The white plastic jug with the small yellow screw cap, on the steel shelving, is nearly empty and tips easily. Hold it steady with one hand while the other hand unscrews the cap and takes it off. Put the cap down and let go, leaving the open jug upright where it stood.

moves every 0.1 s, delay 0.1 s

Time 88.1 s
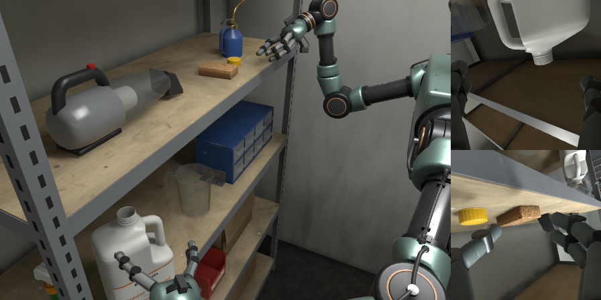C531 R532577523422550462535485407058t500462645i512537646m488536647e601623533 L466636374457504590414469460126t500575645i512426646m488426646e569616332

done
